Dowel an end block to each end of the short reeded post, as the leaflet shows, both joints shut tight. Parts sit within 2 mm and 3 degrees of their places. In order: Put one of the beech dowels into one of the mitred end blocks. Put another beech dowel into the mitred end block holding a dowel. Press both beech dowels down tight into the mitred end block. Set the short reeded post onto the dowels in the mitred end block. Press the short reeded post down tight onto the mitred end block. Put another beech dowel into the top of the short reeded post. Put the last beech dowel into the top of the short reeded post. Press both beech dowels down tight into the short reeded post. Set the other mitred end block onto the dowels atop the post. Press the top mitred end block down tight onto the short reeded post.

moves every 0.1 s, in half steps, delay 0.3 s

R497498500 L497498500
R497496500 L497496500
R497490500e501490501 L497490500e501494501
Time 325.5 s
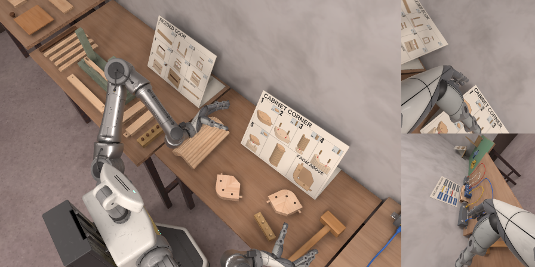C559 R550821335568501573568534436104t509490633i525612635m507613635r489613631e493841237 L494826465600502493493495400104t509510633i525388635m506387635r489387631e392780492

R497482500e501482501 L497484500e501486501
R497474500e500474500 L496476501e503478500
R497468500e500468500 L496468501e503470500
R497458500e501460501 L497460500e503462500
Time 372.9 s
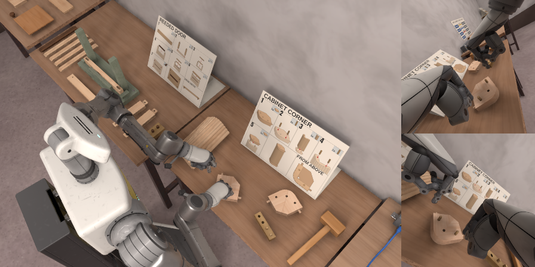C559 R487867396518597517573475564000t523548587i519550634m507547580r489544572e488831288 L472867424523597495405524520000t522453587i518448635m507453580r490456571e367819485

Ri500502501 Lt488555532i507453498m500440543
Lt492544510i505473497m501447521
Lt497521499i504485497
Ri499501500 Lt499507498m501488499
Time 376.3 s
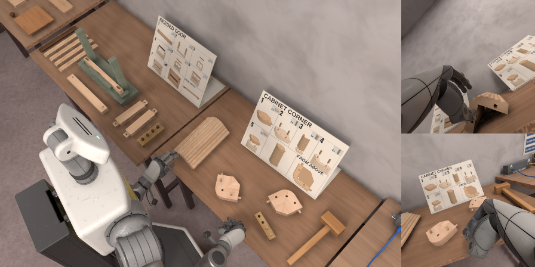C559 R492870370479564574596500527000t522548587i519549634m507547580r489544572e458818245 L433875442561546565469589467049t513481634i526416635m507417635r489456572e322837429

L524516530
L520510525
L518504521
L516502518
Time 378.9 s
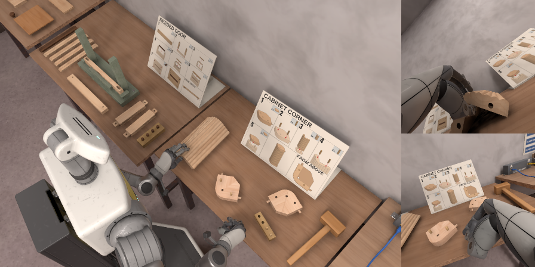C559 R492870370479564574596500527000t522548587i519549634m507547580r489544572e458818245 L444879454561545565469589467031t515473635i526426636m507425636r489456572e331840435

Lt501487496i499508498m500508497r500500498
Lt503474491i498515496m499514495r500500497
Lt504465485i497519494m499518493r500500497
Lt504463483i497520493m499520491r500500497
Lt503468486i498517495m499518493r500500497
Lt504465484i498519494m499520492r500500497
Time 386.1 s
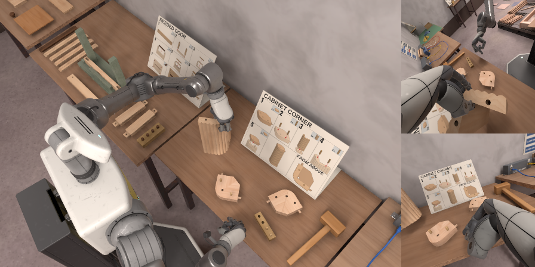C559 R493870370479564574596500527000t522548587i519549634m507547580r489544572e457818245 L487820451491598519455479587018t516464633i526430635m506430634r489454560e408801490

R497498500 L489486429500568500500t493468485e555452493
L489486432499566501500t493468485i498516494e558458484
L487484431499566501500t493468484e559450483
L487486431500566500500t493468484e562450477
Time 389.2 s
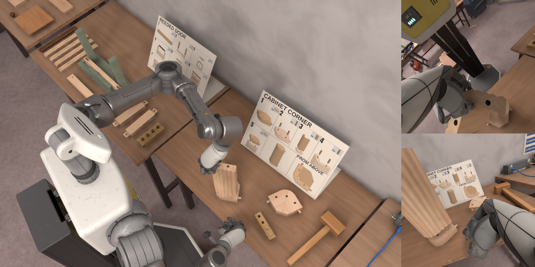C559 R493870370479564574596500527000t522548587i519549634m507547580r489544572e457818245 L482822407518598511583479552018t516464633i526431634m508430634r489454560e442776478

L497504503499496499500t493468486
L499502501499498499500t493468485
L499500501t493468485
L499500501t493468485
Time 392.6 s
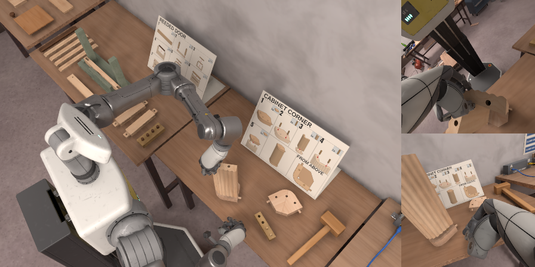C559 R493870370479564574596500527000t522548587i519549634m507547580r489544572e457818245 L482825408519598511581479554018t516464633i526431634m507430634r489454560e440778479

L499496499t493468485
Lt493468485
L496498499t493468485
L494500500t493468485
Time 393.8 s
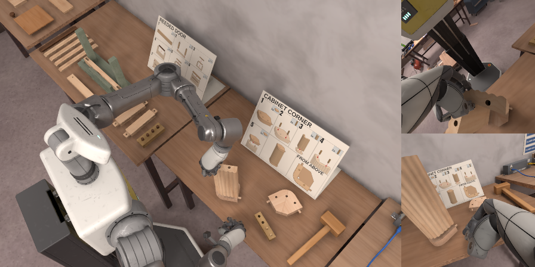C559 R492870370479564574596500527000t522548587i519549634m507547580r489544572e457818245 L482826407519598511582478553017t516465633i526431634m507431634r489454560e441778478

Lt493467485
L497508506t493467485i497514495
L497506506t493467485
L497502506t493467485
L497498506t493468485i498515495
L497494503500500500500t493468485
L496492501t493467485
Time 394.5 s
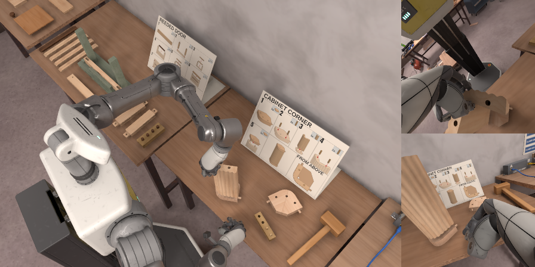C559 R492870370479564574596500527000t522548587i519549634m507547580r489544572e457818245 L482826407519598511582478553018t516465633i526431634m507431634r489454560e441778478

L497490500t493467486
Lt493468486
L496490499t493467485
Lt493467485
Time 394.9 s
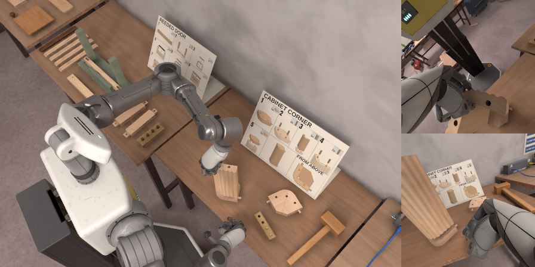C559 R493870370479564574596500527000t522548587i519549634m507547580r489544572e457818245 L482825408519598511582479553018t516465633i527431634m507430634r489454560e440778478

Lt493467485
Lt493467485
Lt493467485
Lt493467485
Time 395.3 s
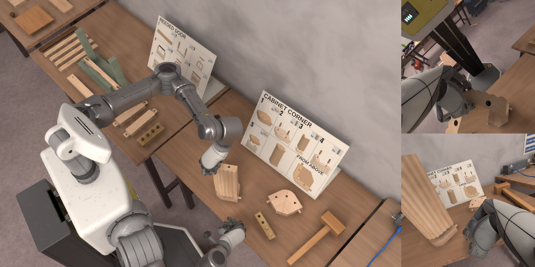C559 R493870370479564574596500527000t522548587i519549634m507547580r489544572e457818245 L482825408519598511582479553018t516465633i527431634m507430634r489454560e441778478

Lt493467485
L497496500501498499500t493467485
Lt493467485
L497496500t493467485
L497498500t493467485
L496500501t493467485
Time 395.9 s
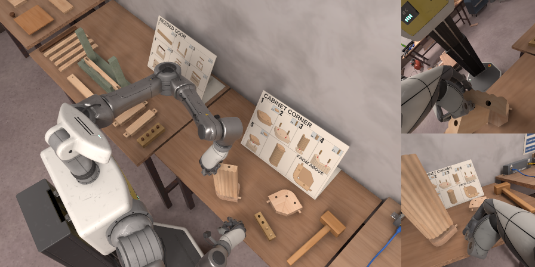C559 R493870370479564574596500527000t522548587i519549634m507547580r489544572e457818245 L482825408519598511582479554018t516465633i527431634m507430634r489454560e441778478

L496500501t493467485
L497500500t493467485
L497500500t493467485
L496502499t493467485
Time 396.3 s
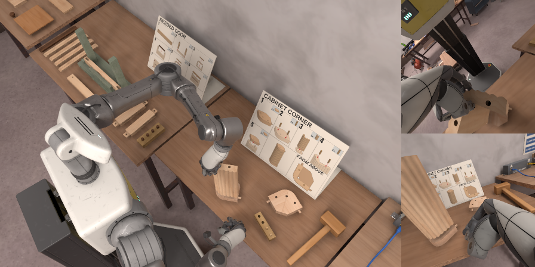C559 R493870370479564574596500527000t522548587i519549634m507547580r489544572e457818245 L483826408519598511581478554018t516465633i527431634m507430634r489454560e441778478

L496504501t493467485m500514494
L496506501t493467485
Lt493467485
Lt493468485
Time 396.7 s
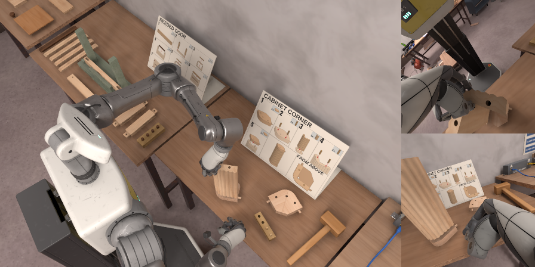C559 R492870370479564574596500527000t522548587i519549634m507547580r489544572e457818245 L483826408519598511581478554018t516465633i527431634m507430634r489454560e440778478

Lt493468485
Lt493468485
L500506503500500500500t495475490i498511496m499511496
Lt497491498i499504499m500504499
L497502503t500501500i500499500m500499500
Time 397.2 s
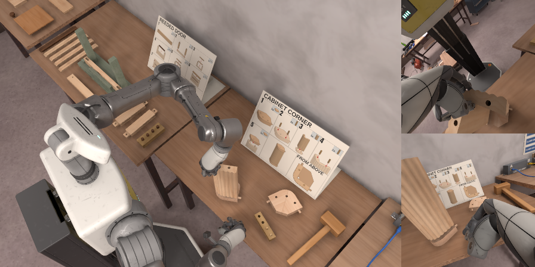C559 R492870370479564574596500527000t522548587i519549634m507547580r489544572e457818245 L482827408519598511581478554018t516464633i527431634m508430634r489454560e440779478

L497500503
Li500499500m500499500
L499496501t500500499i500499500m500499500
Lt500502500i500498500m500497500
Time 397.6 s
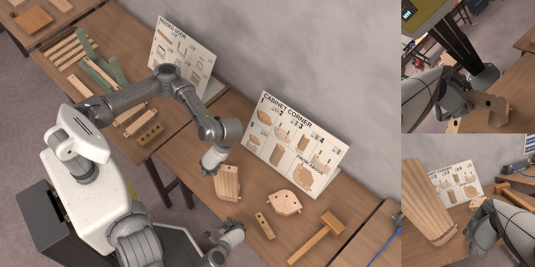C559 R492870370479564574596500527000t522548587i519549634m507547580r489544572e457818245 L482827408518598511581479555021t516466633i527430634m508429634r489454560e440779478

L497496500t498509500i500493500m500493500r500501503
L496494501t498514501i499488501m499488501r500501506
L496484501t498511501m499491501r500501506
L497474500i499496501m499496501r500501506
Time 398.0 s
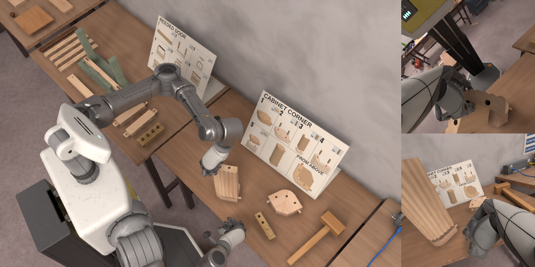C559 R492870370479564574596500527000t522548587i519549634m507547580r489544572e457818245 L483827408518598511581479554025t516468633i527427635m508426634r489454560e440779478

L497460500i499501500m500501500r500501505
R499492504499496496500 L497446503499496501500m500502500r500502505
R501460521494478483500 L499430510492476503500r500501503
R507426541490458470500 L500420520486454503500i500501500
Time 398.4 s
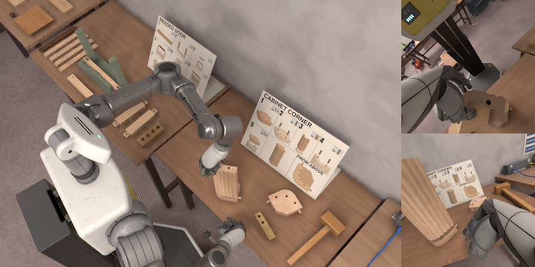C559 R492870370479564574596500527000t522548587i519549634m507547580r489544572e457818245 L483823408519598511581478554047t514480634i526417636m507417635r489455567e441777478

R521408549489448463500e673408525 L501428527480442503500
R535404547489444460500 L500444528479438504500
R558404538487444462500 L500470528479438504500
R578404532487446462500 L497492525479438504500
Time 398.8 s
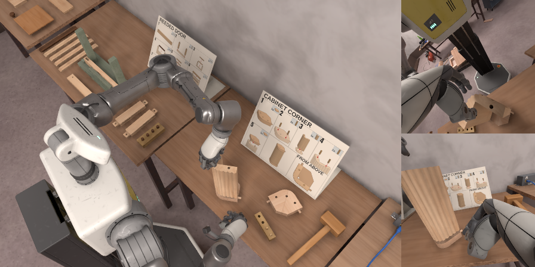C559 R493861375476571566589489545000t522547587i519549634m507547580r489544572e470813246 L483808410515598508568483572046t514480634i526418636m507418635r489457571e439771483

R591406531489448463500 L497512525480440503500
R589408532489448463500 L499524527480440503500
R565410534489450463500 L499528524482444504500
R540412537489454466500 L497526523482448504500
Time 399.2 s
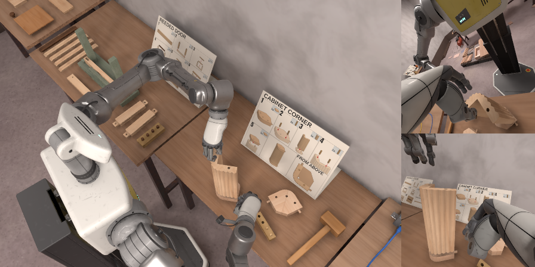C559 R507843383475583550560473576000t522547587i519549634m507547580r489544572e503788254 L483803415510599499530498595045t514480634i526419636m507418635r489457571e427772492

R497414542490454467500 L497518523482446501500
R451416552490454467500 L497508525482442501500
R414424555490458467500 L496500527482440501500
R397430555490462470500e526386610 L494496525480440503500
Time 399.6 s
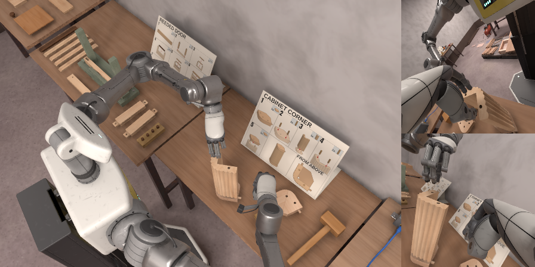C559 R519826390482592535523469592000t522547587i519549634m507547580r489544572e520758266 L484809420509599490491510599045t514480634i526419636m507418635r489457571e412780498

R415458543491470477500e517422593 L496506518484452501500
R448498524493482487500 L497524511492472500500
R479518510499492496500 L500528503497488500500
L501516496
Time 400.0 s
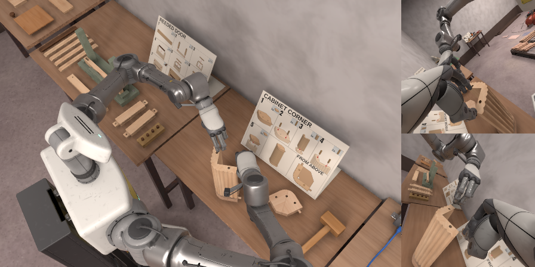C559 R502811400494596526488474596000t522547587i519549634m507547580r489544572e527733285 L484809425512598482451522584045t514480634i526419636m507418635r489457571e397786501

R500502497
R497498497500500500500 L497498497
hold
hold
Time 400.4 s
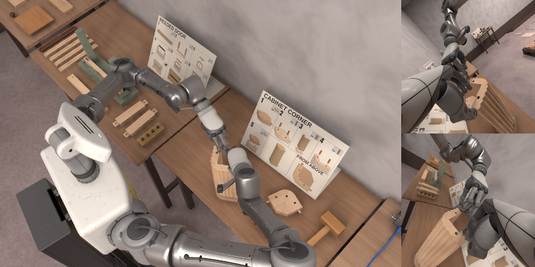C559 R499813403496597524482476595000t522547587i519549634m507547580r489544572e529731293 L484813426514597480444524579045t514480634i526419636m507418635r489457571e392791501

Lt501496500i500494500m500499501
Lt504475500i501480499m500487502r500501509
Lt510446490i502452489m499461502r498488539
Lt514428474i503442478m498430484r494441557
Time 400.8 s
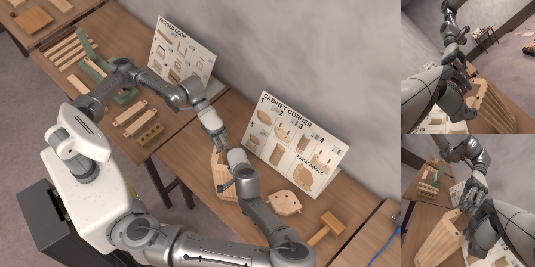C559 R498813403496597524482476595000t522547587i519549634m507547580r489544572e529731293 L484813426514597480444524579045t514480634i526419636m507418635r489457571e392791501

Lt513438467i502453475m498437478r492395530
Lt508466477i501477483m498463480r494399494
L500496497499500499500t503489490i500490491m498481486r498450483
Ri500502501m500501502 Lt501497497i498498499m497489491r500489491
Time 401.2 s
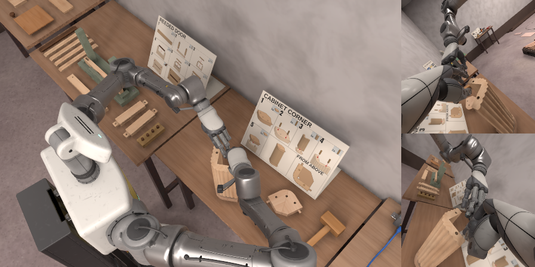C559 R499813403496597524483476595000t522547587i519549634m507547580r489544572e529731293 L484813426514597481444524579039t524420622i528364622m506366633r486427625e392791501

Lt499506500i495521517m497514506r501509506
Rm499502502 Lt497522497i489557527m497568505r503556517
Ri499502501m499502502 L500496497t494543488i491585521m498597472r507597492
Lt494548484i496572508m500580451r507591459
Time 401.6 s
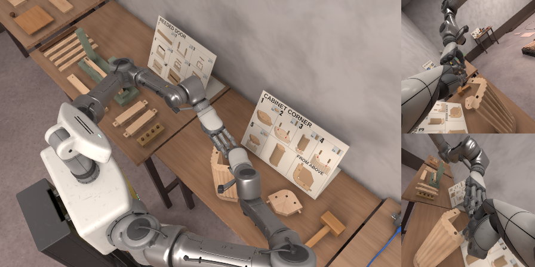C559 R499813402495597525483475595000t522547587i519549634m507546579r489544572e529731292 L484814426514597480444524580030t530399605i528353613m508352626r481352613e392791501

Rm500499500 Li501545497r501550444
Rm500499499 Lm501506481r500511466
Lt500503497i500507498m501502493r501502490
Lt500501498m501500494r501500496
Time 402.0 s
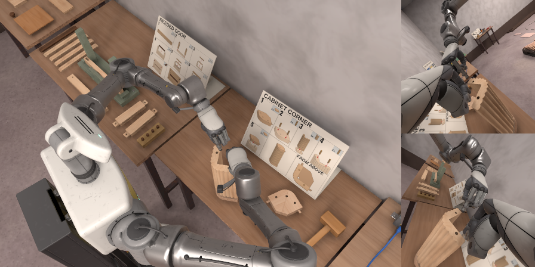C559 R498813403495597524483476595000t523548587i519552634m506548581r489544572e529731293 L484813426514597480444524579000t523444594i518434638m506451595r488453596e392791501

R499508499 L499508499
R500520497 L497522500t500500498i500501500
R500526494 L497526500
R499520496 L499520499t500500499
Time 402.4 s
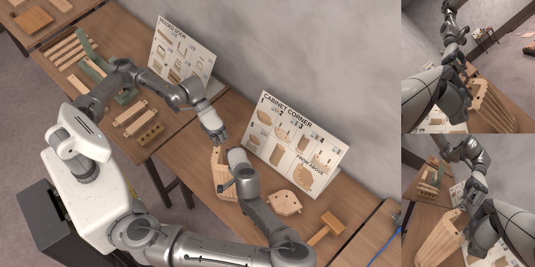C559 R498814403496597524482476595000t523548587i518552635m506547580r489544572e529731293 L484813426514597480444524579000t522452589i519448635m507453581r489457573e392791501

R497514497 L499514499i500499500
R497512500 L497514500
R497514500 L497514500
R497518500i500499500 L497518500i500500501
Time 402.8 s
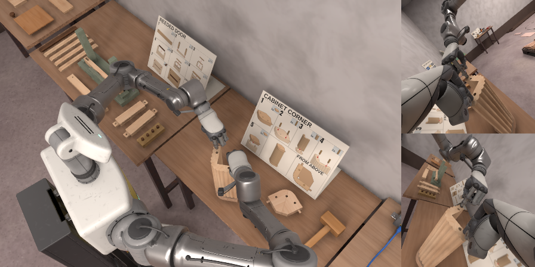C559 R499818402495597524482476595000t523548587i518552635m506547580r489544572e530735293 L484818426514597480444524579000t522452587i519449634m507453580r489457572e391793500

R500522500i500498500 L499522499i500499501
R500526500i500499500 L500526500i500501500
R500528500 L500530500i499498501
R499532499i500499500 L497532500i499497501
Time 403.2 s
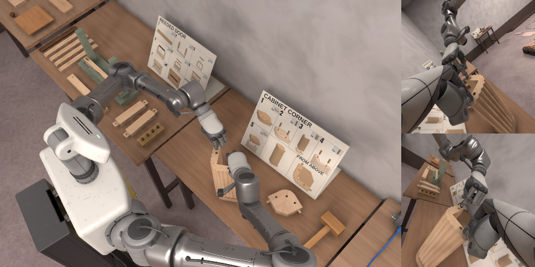C559 R498820402496597524482475595000t523548587i519551634m506547580r489544572e530737293 L484820426515597480444525579000t522452587i519450634m507453580r489457572e390794499

R499536499 L497534500
R499538499i500501500 L499538499
R500540500 L499540499i499496501
R500540500i500501500 L500542500
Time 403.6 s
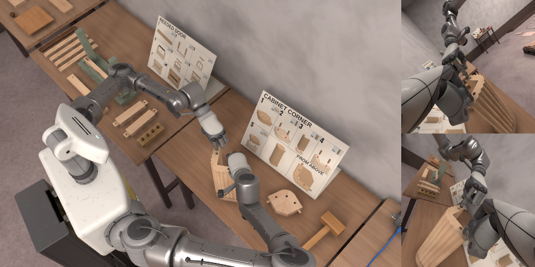C559 R499821402496597525482475595000t523548587i519551634m506547580r489544572e531740293 L484821426515597480444525579000t522453587i519450634m507453580r489457572e390795499

R500538497i500501500
R500538497 Li499497501
hold
Li499496501
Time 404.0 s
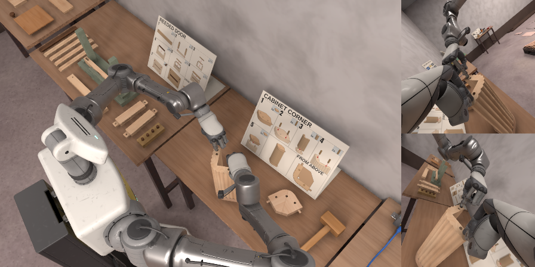C559 R499823402496597525482474595000t522547587i519550634m506547580r489544572e531742293 L484823426516597479444526579000t522453587i519451633m507453580r489457572e389796499

hold
L499538499
R500540497 L499542499
L497544500i499493502
Ri500502501 Li499492503
R500534500 L500536500
R500524500 L500526500i499494502
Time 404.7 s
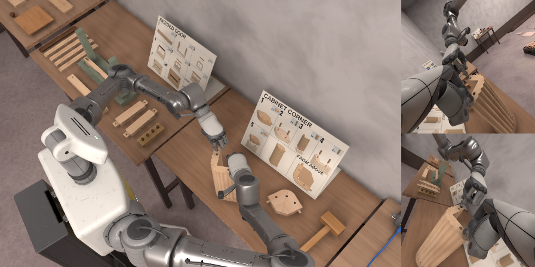C559 R499823402496597526482474595000t522547587i519550634m506547580r489544572e531743292 L484823425516597479444526579000t522453587i519451633m507453580r489457572e389796498

R500510500i499504501 L500510497i499492502
R499494499i500503501 L500494497
R500474492 L494474503i499492502
R499450479 L486450511
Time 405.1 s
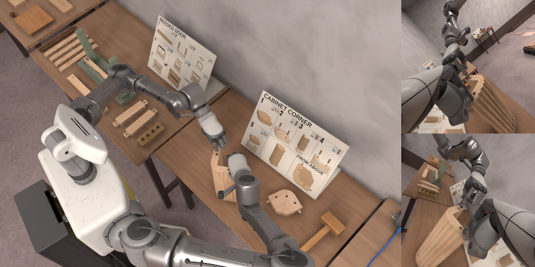C559 R499823402496597525482474595000t522548587i519551634m506547580r489544572e531742292 L484823426515597479444526579000t522453587i519450634m507453580r489457572e389796499

R500438458i500501500 L470438527i500499500
R504436436i500499500 L458436545i500501500
R507454445 L463454542i500501500
R503478472 L480478523
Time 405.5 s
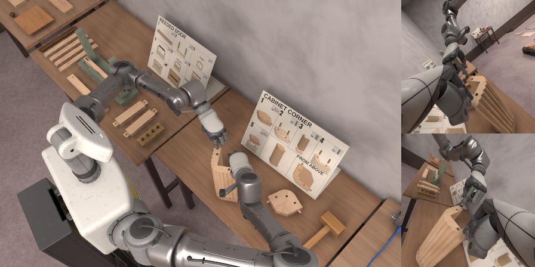C559 R500818401495597524483476595000t523548587i519552635m506547580r489544572e529735290 L484818427514597480444524579000t522453587i518447635m507453580r489457572e389793501

hold
hold
hold
hold
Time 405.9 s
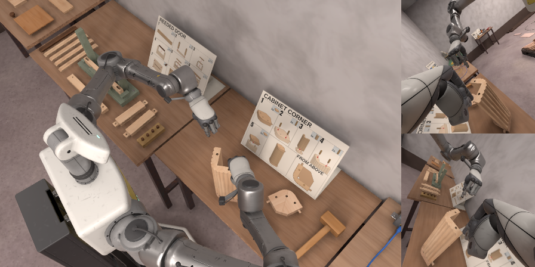C559 R500808391496597524483475595000t523548587i519551634m506547580r489544572e523726280 L477808434515597480444525579000t522453587i519449634m507453580r489457572e382784505

hold
R494500494 L496502496
L497502497
hold
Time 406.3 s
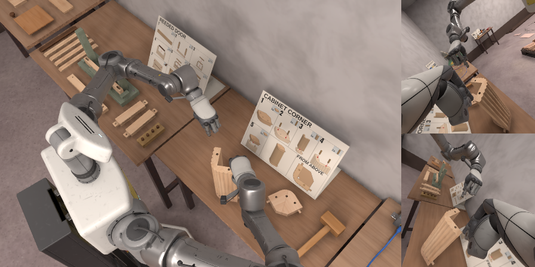C559 R501809391495597524483476595000t523548587i519551634m506547580r489544572e523725280 L478809435514597480444524579000t522453587i519449634m507453580r489457572e382784505

hold
Rt500500502i499503501
Rt498499517i498516504
Rt494483539i497537504
